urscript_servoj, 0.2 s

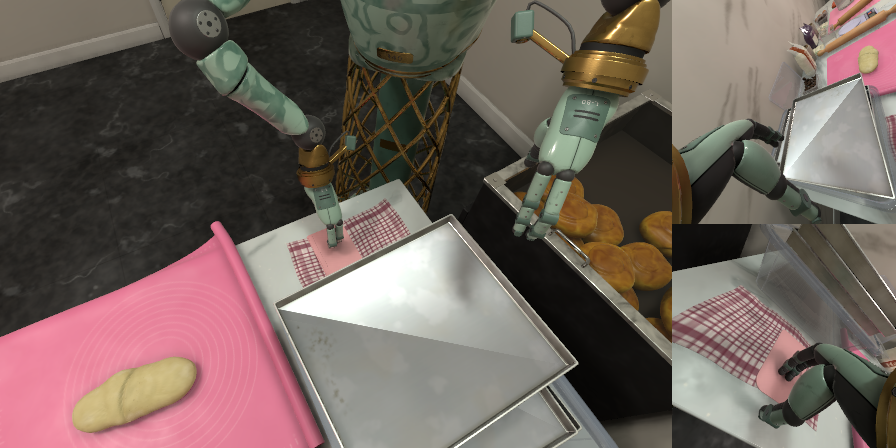R joints 80 15 36 104 11 43 -70, 316 -50 719, -11 -8 -99, 81 57 -13, 45, tips 13 10 104, 18 67 105, 3 69 105. L joints 163 -18 -22 133 -83 28 83, 376 210 1016, 0 0 -100, -100 0 0, 81, tips 13 10 103, 18 -89 104, 3 -90 105. Torso joints 694. Camera 682 93 1355, -50 -18 -85, -32 95 -1
servoj([1.3979, 0.2539, 0.6312, 1.8220, 0.1986, 0.7440, -1.2278]) # right
rq_move(112) # right
set_thumb([0.013, 0.010, 0.104]) # right
set_index([0.018, 0.067, 0.105]) # right
set_middle([0.003, 0.069, 0.105]) # right
servoj([2.8463, -0.3171, -0.3803, 2.3239, -1.4448, 0.4936, 1.4466]) # left
rq_move(0) # left
set_thumb([0.013, 0.010, 0.103]) # left
set_index([0.018, -0.089, 0.104]) # left
set_middle([0.003, -0.090, 0.105]) # left
set_torso([0.694])

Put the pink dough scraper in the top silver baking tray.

servoj([1.3903, 0.2559, 0.6276, 1.8190, 0.1930, 0.7439, -1.2264]) # right
rq_move(109) # right
set_index([0.018, 0.068, 0.105]) # right
set_middle([0.003, 0.069, 0.106]) # right
servoj([2.8457, -0.3168, -0.3800, 2.3218, -1.4476, 0.4930, 1.4499]) # left
